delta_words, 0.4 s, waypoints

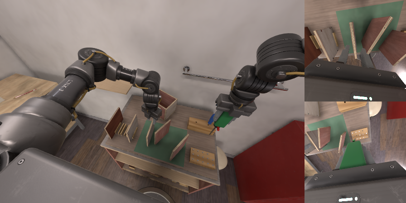R 300 402 275, 0 100 1, 96 1 -29, 42. L -4 582 391, 0 100 0, 80 0 -60, 35. Base. Camera 806, 0 73 69, 100 0 0

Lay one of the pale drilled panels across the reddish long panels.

R left 1 up 1 tipaway 0 close 10 L left 140 down 41 away 14 ccw 20 B500500500
